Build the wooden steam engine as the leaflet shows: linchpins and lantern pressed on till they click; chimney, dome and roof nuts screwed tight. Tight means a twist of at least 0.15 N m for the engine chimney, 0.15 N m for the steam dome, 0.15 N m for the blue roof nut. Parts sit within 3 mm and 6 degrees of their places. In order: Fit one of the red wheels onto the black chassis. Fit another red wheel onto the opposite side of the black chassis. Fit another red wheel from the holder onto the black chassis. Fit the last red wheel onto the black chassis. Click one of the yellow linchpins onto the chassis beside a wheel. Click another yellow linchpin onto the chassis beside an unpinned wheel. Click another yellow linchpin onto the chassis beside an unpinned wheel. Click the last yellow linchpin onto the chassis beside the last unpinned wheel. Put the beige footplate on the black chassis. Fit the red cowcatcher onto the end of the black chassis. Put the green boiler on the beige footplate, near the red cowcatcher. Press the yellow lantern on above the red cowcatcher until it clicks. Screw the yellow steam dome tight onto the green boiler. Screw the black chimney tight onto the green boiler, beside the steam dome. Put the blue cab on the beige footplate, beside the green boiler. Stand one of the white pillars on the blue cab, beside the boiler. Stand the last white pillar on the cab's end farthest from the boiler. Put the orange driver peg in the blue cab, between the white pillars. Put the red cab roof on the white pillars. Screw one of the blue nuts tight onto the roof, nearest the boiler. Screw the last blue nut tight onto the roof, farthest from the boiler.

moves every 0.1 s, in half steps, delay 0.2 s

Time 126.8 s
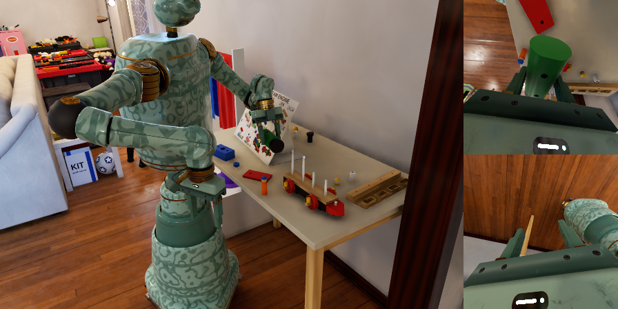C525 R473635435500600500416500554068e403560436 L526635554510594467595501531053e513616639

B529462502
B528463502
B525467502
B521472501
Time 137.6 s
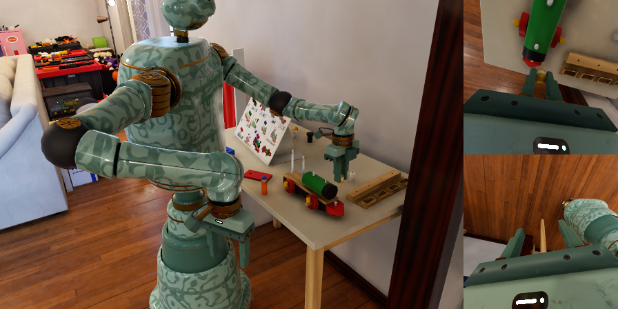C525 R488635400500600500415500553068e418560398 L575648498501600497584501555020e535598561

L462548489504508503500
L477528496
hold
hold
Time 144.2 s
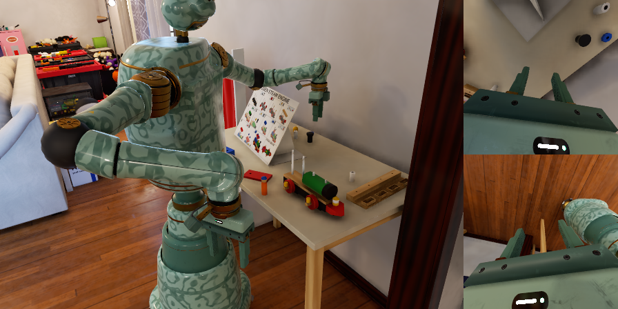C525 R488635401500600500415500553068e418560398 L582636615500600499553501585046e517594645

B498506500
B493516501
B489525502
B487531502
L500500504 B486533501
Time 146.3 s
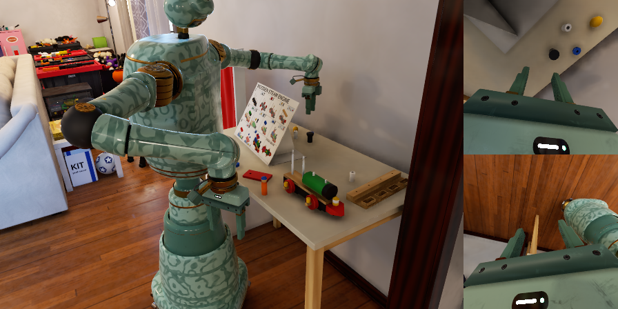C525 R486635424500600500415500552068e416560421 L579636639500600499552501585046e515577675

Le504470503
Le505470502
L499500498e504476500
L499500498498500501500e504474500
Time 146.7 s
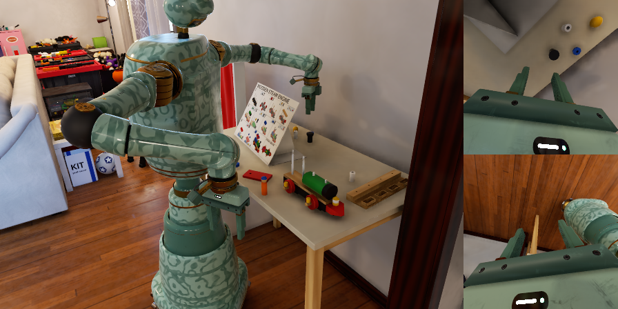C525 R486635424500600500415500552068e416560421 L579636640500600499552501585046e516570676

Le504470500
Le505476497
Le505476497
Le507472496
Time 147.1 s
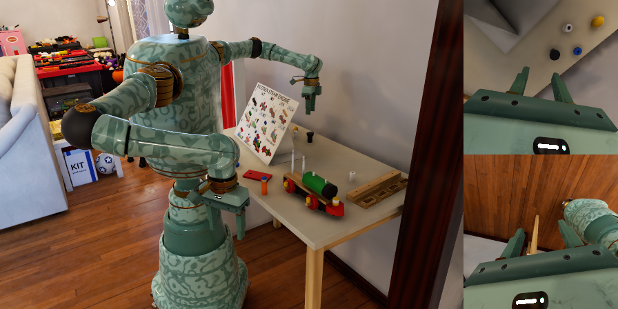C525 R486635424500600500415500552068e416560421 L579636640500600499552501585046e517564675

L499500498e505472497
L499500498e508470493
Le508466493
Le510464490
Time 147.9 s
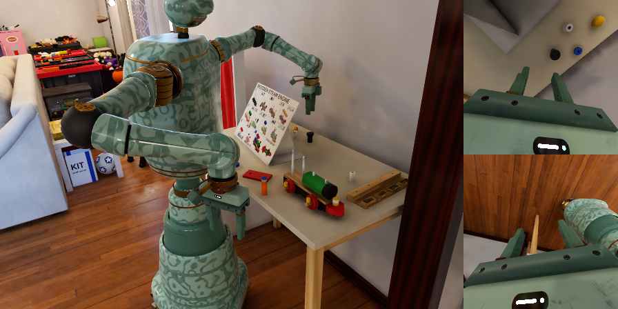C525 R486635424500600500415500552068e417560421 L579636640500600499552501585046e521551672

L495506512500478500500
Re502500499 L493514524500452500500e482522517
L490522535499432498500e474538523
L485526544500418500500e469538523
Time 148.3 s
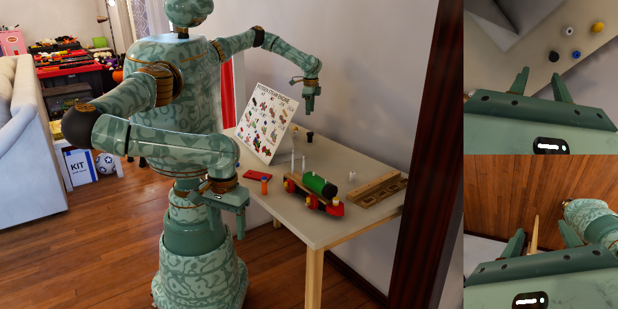C525 R486635424500600500415500552068e417560421 L578637641500600499542501591046e520551673

L486526549500410500500e469532522
L486526549502408499500
L487528548502410499500
L489528547500410500500
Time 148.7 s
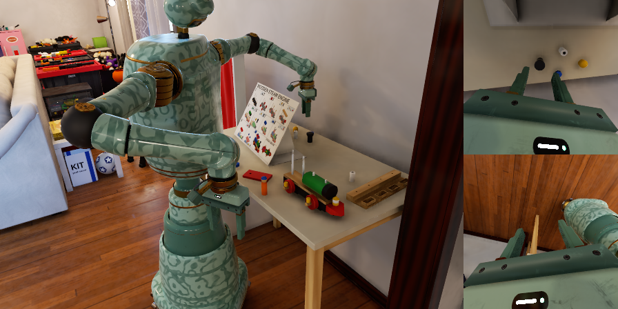C525 R486635424500600500415500552068e416560421 L575643651500600499479501598046e514559678

L487528548500410500500
L487528548500410500500
L487528548500410500500
L489528547500410500500
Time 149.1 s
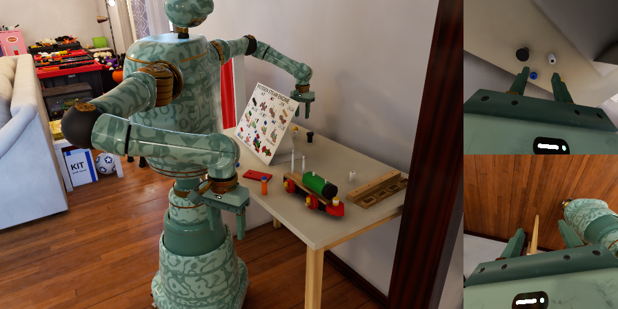C525 R486635424500600500415500552068e417560421 L573650662501600500421500561046e511561680

L490528549498410501500
L490528549498410501500
L490528549500410500500
L493528549500410500500
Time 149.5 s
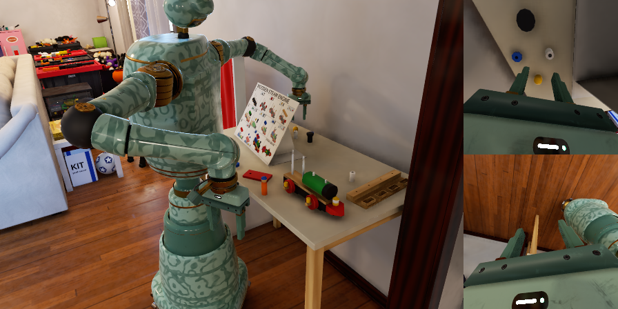C525 R486635424500600500415500552068e417560421 L570656672500600499400500496046e509563681

L495528550500412500500
L497528549500416500500
L497522540500434500500
L499514528500456500500
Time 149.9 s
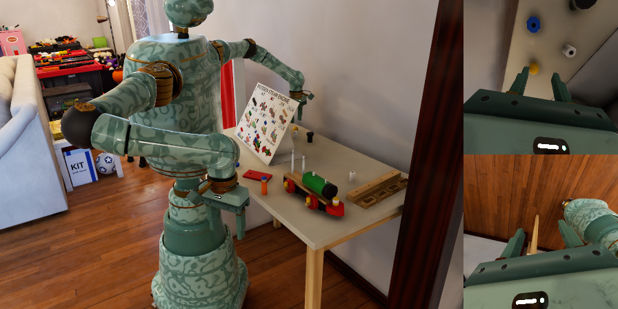C525 R486635424500600500415500552068e417560421 L569663683500600499426500433046e510565680

L500506516500478500500
L500500504
hold
hold
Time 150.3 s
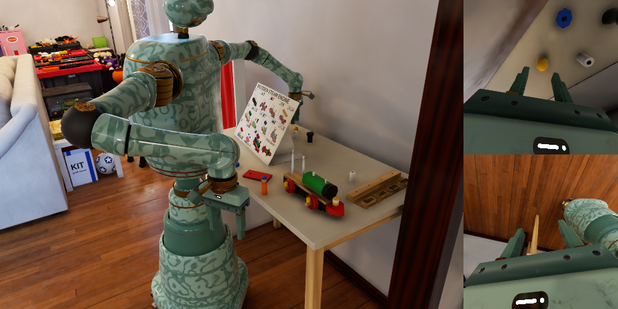C525 R486635424500600500415500552068e417560421 L569666689500600499448499414046e512567679

hold
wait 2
L503514496
L505528493
L505530493
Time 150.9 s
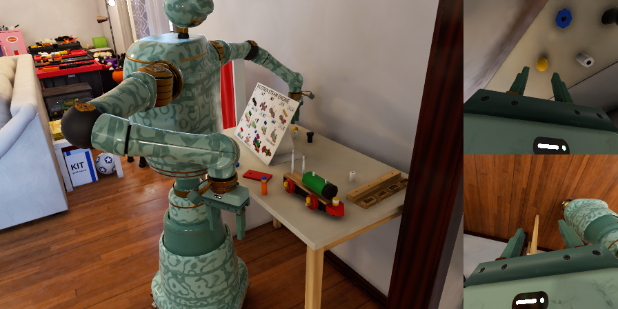C525 R486635424500600500415500552068e417560421 L569666689500600499448499415046e512567679

L502526499
L498524501
L500524500
L502524499
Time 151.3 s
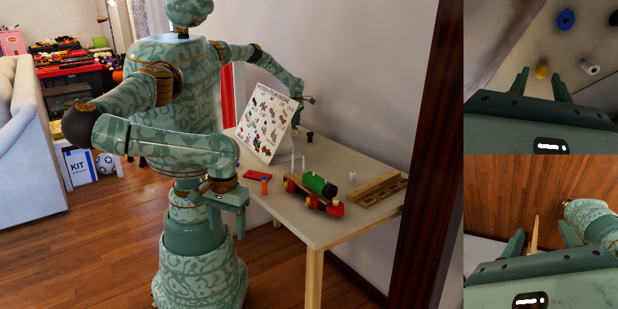C525 R486635424500600500415500552068e417560421 L570673688500600499448499415046e515570676

L500522500
L498512501
hold
hold
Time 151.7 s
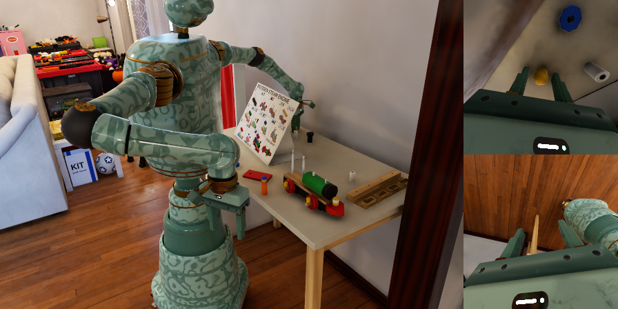C525 R486635424500600500415500552068e417560421 L570678687500600499448499415046e517574674

L500500500500500500460
L500500500500500500460
L500500500500500500472
hold
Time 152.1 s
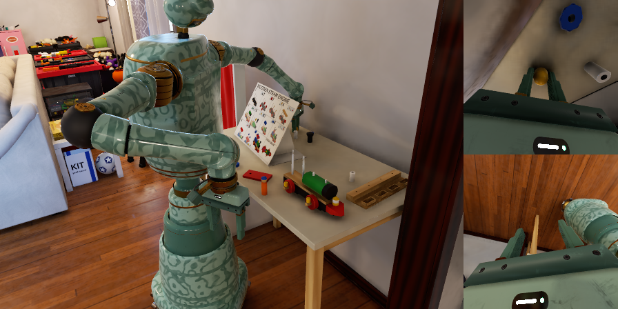C525 R486635424500600500415500552068e417560421 L570678687500600499448499415026e518574674

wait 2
L499470494501498502500
L499440482
L502426458501496502500
L505426429503494505500
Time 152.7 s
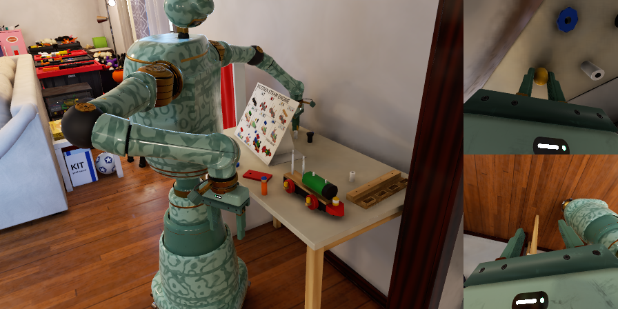C525 R486635424500600500415500552068e417560421 L570674686499600500448500414026e517572675

L505430409502492508500
L505438397502488508500
L509444391502488508500
L509448383503490510500
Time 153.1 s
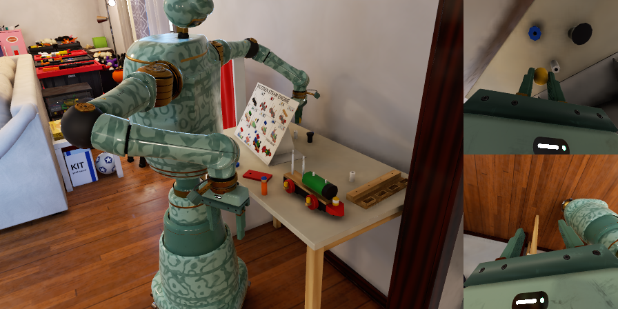C525 R486635424500600500415500552068e417560421 L571658670496600502453500412026e512564679

L509454379502490508500
L508458377502490508500
L506462376501490506500
L505466375501490506500
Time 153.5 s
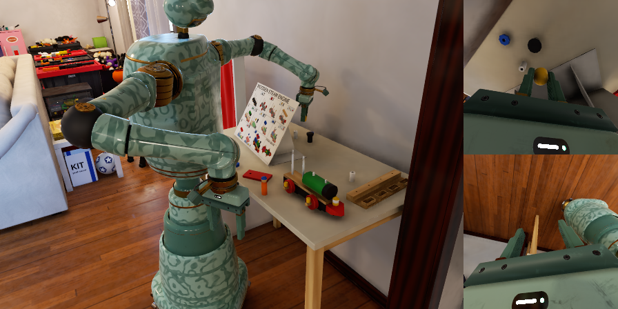C525 R486635424500600500415500552068e417560421 L573647645491600503461500408026e518561675

L502472374500488504500e556480440
L499478373501488502500e553480435
L496484370500490500500e553486426
L491490366499492498500e548488421
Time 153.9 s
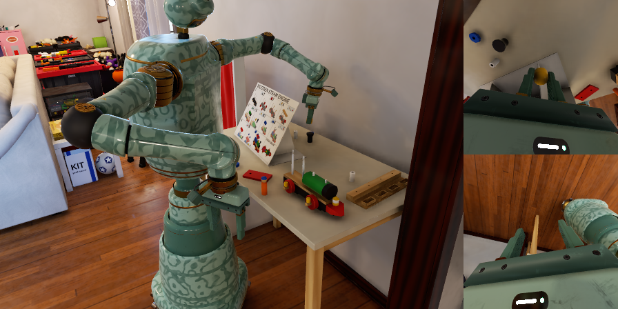C525 R486636424500600500415500552068e417560421 L574640617487599504469500405026e531558663

L487498368498490496500e544492417
L485502372497490495500
L481506374496490493500
L481508374496488493500
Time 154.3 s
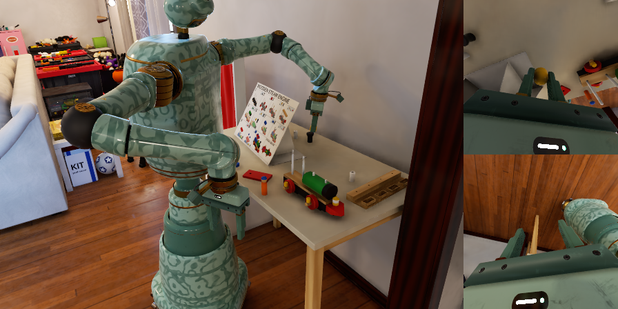C525 R486635424500600500415500552068e417560421 L571639587488599503476501403026e542555645

L481510374498488492500
L480512375498490492500
L478514375496490493500
L475516375496488493500
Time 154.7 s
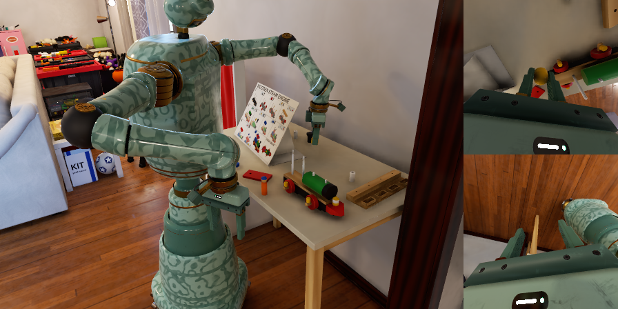C525 R486635424500600500415500552068e417560421 L567641559493600502485501401026e548555624

L474518377498488492500
L475518386498490492500e481514394
L479514411499492494500
L485510440498496496500
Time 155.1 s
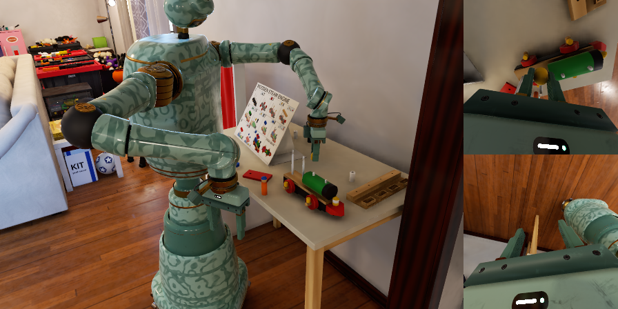C525 R486635424500600500415500552068e417560421 L561645532497600501493501400026e548559599

L494506469496498497500
hold
hold
hold
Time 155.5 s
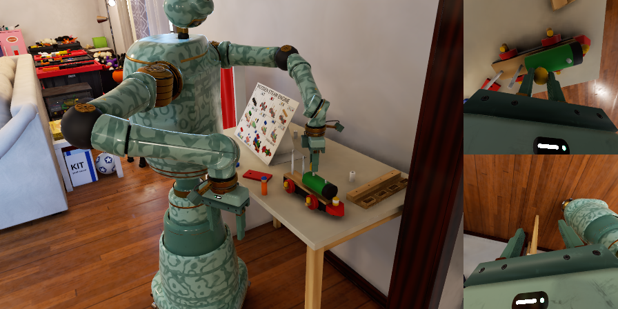C525 R486635424500600500415500552068e417560421 L558647520500600500497500400026e544562586

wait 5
L499500503
hold
hold
hold
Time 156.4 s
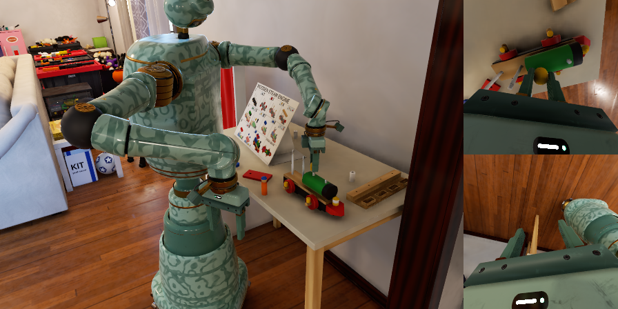C525 R486635424500600500415500552068e416560421 L558647521500600499497499400026e544562586

L501508502
L499516503
L498516501
L500512500
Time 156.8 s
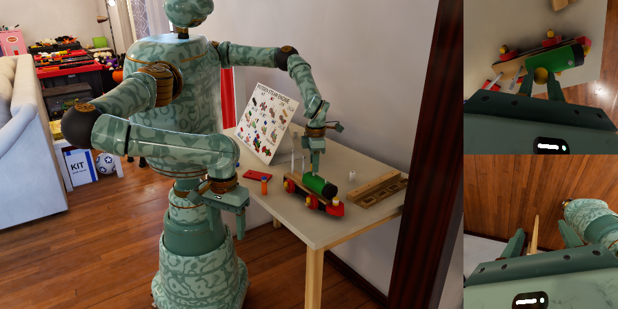C525 R486635424500600500415500552068e416560421 L558649521500600500497500400026e544562586

hold
L499502503502500499500
hold
hold
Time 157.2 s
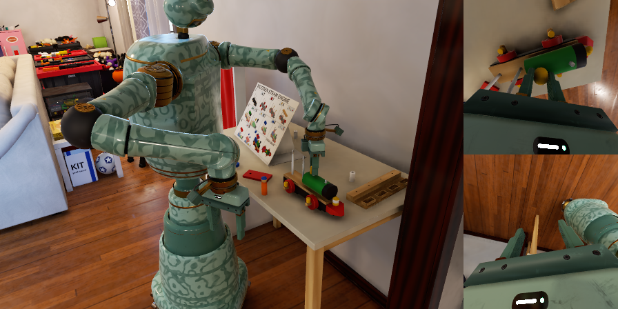C525 R486635424500600500415500552068e416560421 L558651521500600499497499400026e544564586

L498502501502546499500
L498500501502590499500
L499500503502604499500
L501502502502604499500e500518504
L500502500502604499500
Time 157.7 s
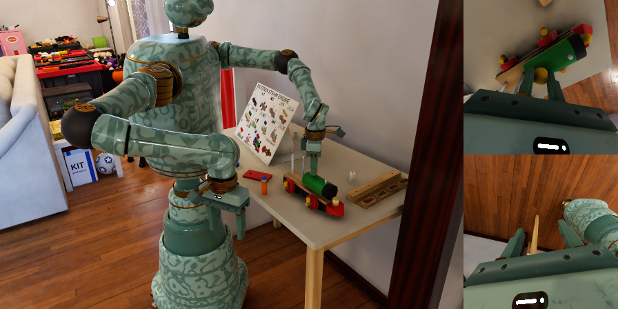C525 R486635424500600500415500552068e417560421 L558651521500600499464499407026e544566587

L498502501502606499500
L499502503502606499500
L499502503500604500500
L500502500500604500500e497514504
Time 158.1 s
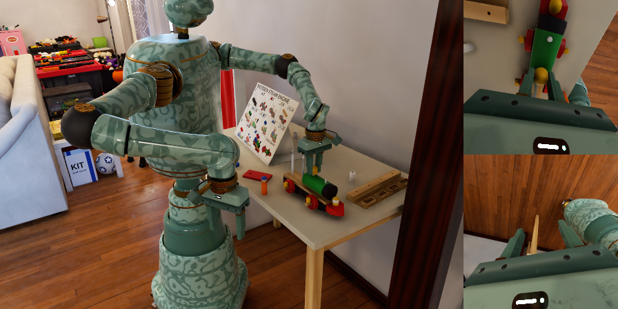C525 R486635424500600500415500552068e416560421 L558651521499600499408499462026e544571589

L500502500499604498500
L498502501499604498500
L498502501499604498500
L498502501499606498500
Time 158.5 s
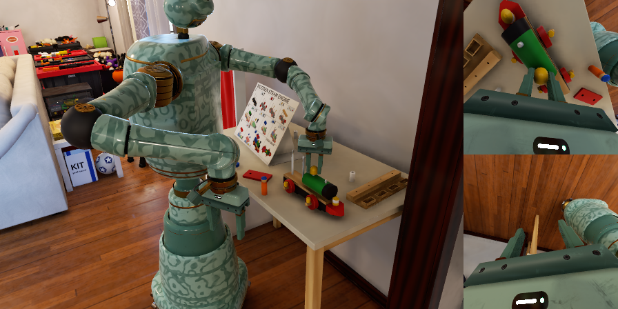C525 R486635424500600500415500552068e416560421 L558651521498600499409499540026e544574590

L498502501500606500500
L500502500500604500500e496510502
L500502500498606501500
L498502501498606501500
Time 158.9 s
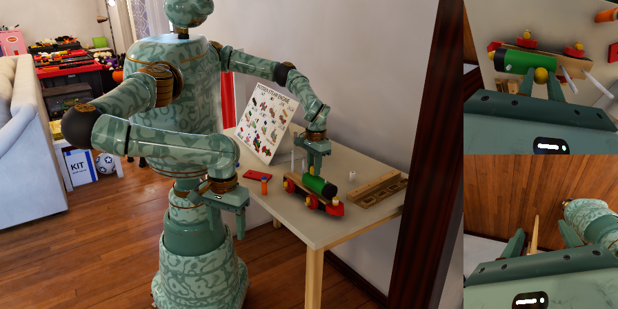C525 R486635424500600500415500552068e416560421 L558651521498600500466499594026e543578590

L498502501498604501500
L498502501498604501500
L498502501498604501500
L498502501498604501500e496508502
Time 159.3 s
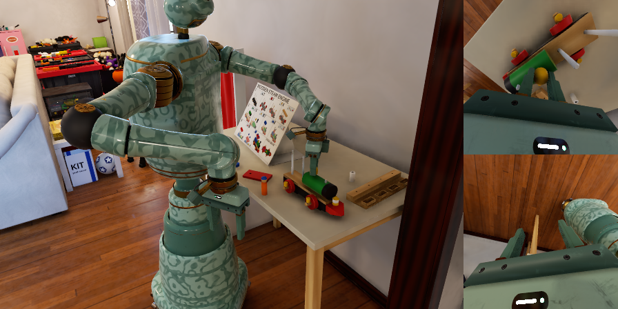C525 R486635424500600500415500552068e416560421 L558651521498600501544500590026e543581590

L498502501498598501500
L498502501500562500500
L498500501501520502511
hold
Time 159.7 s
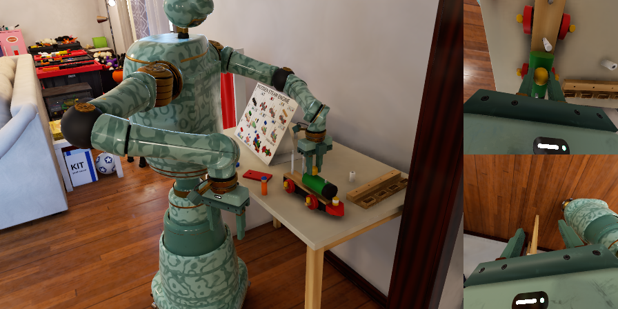C525 R486635424500600500415500552068e417560421 L558651521499600501595500532026e542583591

L500500500
hold
L500498500497492499500
L500498500499452498500
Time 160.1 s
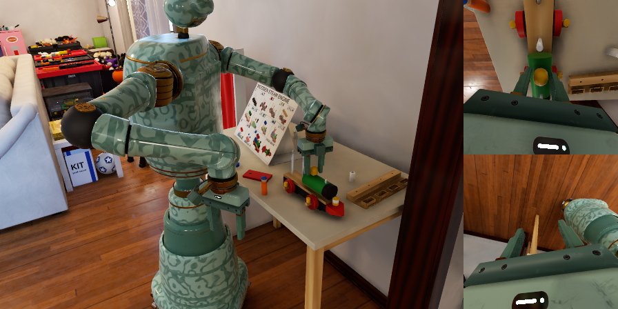C525 R486635424500600500415500552068e417560421 L558651521499600501597501523037e542584590

L498498501500410500500
L498498501500392500500
L500500500500390500500
L500500500500390500500e506482499
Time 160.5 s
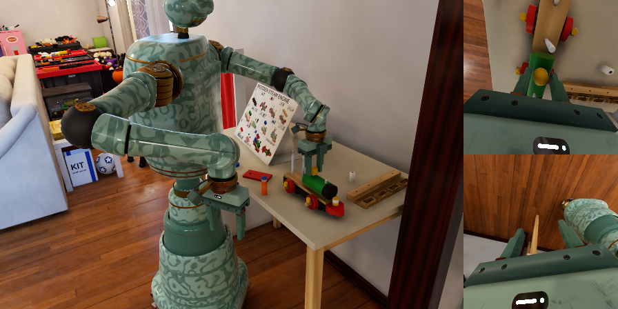C525 R486635424500600500415500552068e417560421 L558651521499600501583501556037e542583591

L500498500500390500500
L500498500500390500500
L500498500502390499500
L498500501502390499500
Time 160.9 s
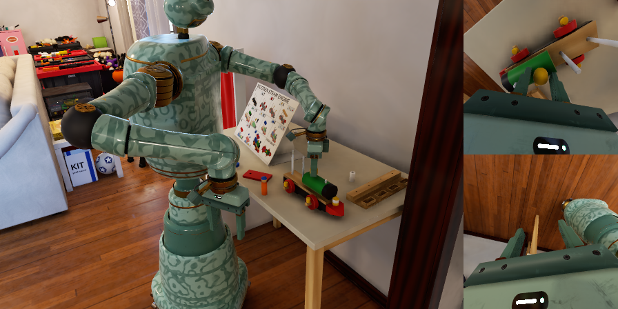C525 R486635424500600500415500552068e416560421 L558651521498600500513500599037e543580590

L498500501500390500500
L500498500499390498500e503480496
L500498500500390500500
L500498500500390500500
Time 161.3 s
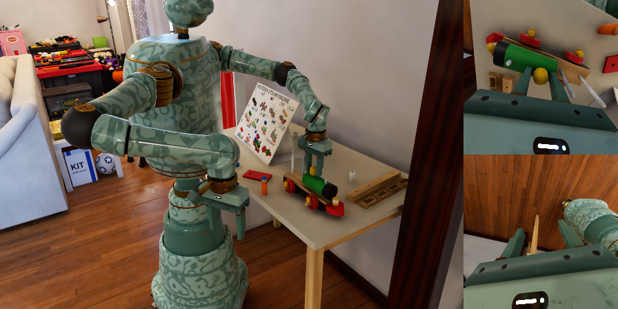C525 R486635424500600500415500552068e416560421 L558651521499600500434499575037e544577590

L498500501500390500500
L500498500500390500500e502478492
L500498500500390500500
L498498501500390500500
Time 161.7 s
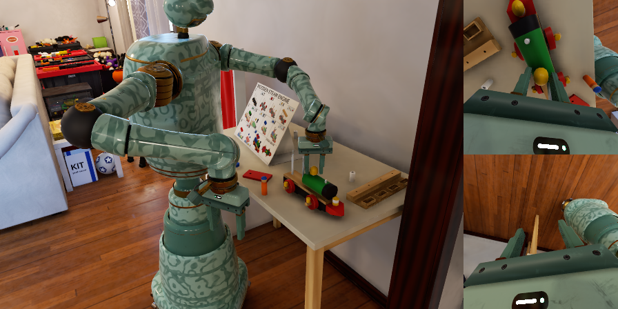C525 R486635424500600500415500552068e417560421 L558651521499600500400499500037e544573589

L498500501500388500500
L501500502500390500500e500478491
L500498500500390500500
L498498501500390500500
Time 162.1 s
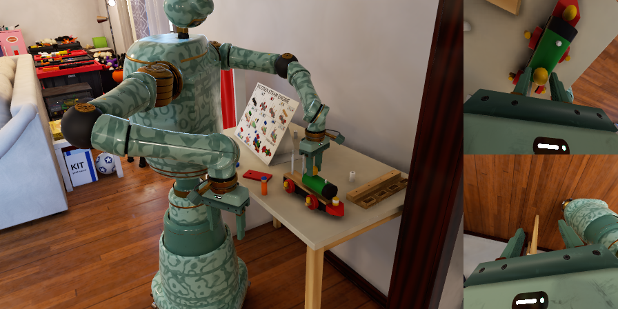C525 R486635424500600500415500552068e416560421 L558651521500600500434500424037e544569587

L498498501498390501500
L498498501498390501500e498478488
L498498501500398500500
L500498500500436500500
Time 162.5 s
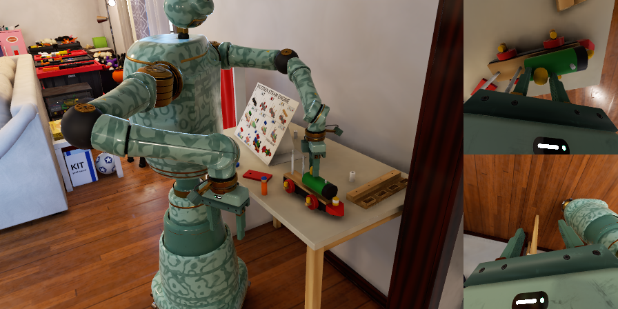C525 R486635424500600500415500552068e416560421 L558651521499600500513500401037e544564585

L500500500500478500463
hold
hold
hold
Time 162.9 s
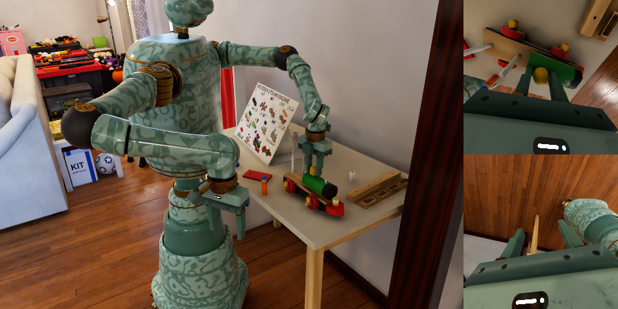C525 R486635424500600500415500552068e417560421 L558651521499600500559501420027e543561583

hold
hold
L499500503500548500500
L499500503500596500500
L501500502500610500500e503520510
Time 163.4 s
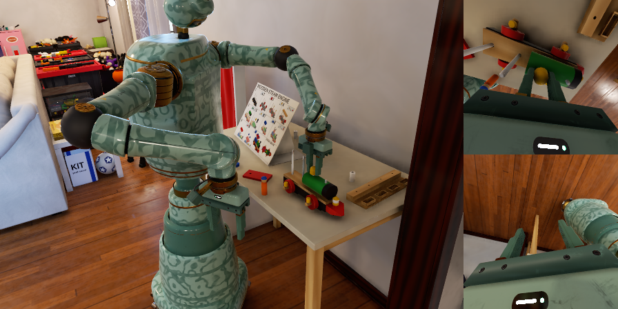C525 R486635424500600500415500552068e416560421 L558651521499600500555500416027e543561583

L501500502500610500500
L500500500500610500500
L500500500500610500500
L500500500500610500500
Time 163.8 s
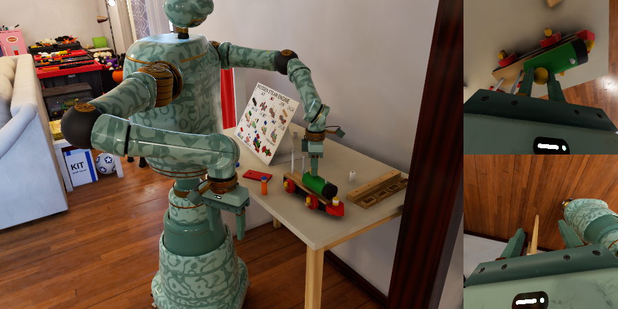C525 R486635424500600500415500552068e416560421 L558651521499600500474500403027e544566586

L500500500500610500500e499516507
L500500500500610500500
L498500501500612500500
L498502501500610500500
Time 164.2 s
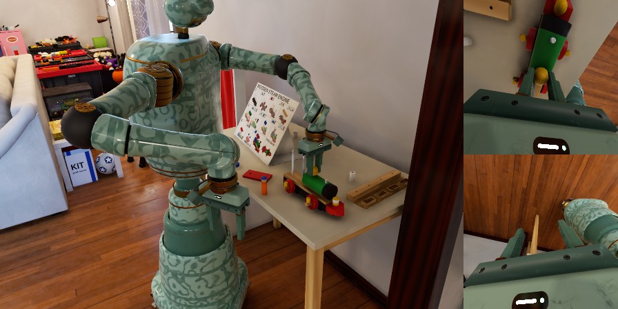C525 R486635424500600500415500552068e417560421 L558651521499600500411499455027e544571588

L500502500500610500500
L498502501500610500500e499512503
L498502501500610500500
L498502501501612502500
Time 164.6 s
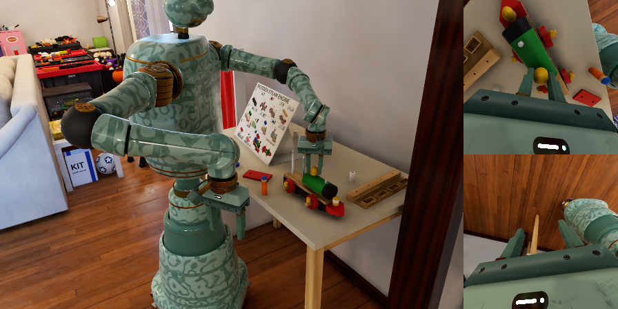C525 R486635424500600500415500552068e416560421 L558651521499600500408499538027e544575589

L498502501501612502500
L498502501500610500500
L498502501500610500500
L498502501501612502500
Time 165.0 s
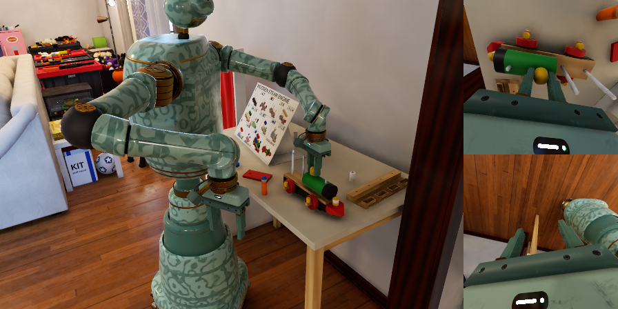C525 R486635424500600500415500552068e416560421 L558652521499600500468500595027e543578590

L498502501501610502500e496508497
L496502502500610500500
L496502502500610500500
L498502501501610502500
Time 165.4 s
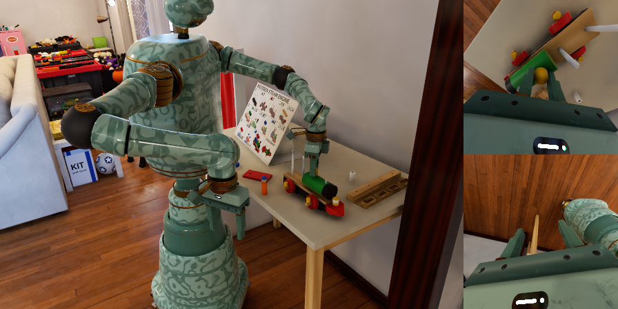C525 R486635424500600500415500552068e416560421 L558652521499600500550501587027e543581590

L498502501501602502500
L499500503500564500500
L499500503500522500510
hold
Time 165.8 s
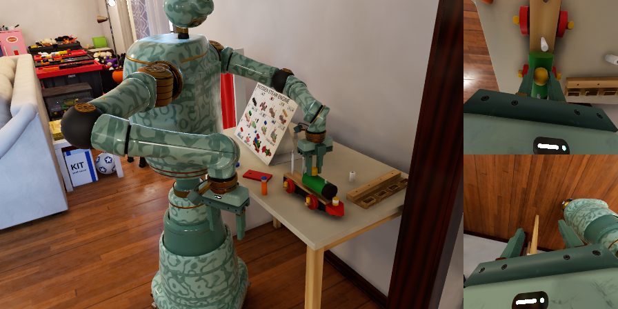C525 R486635424500600500415500552068e416560421 L558652521499600500596501527027e542584591

L498500501
hold
L500498500500492500500
L500498500500454500500
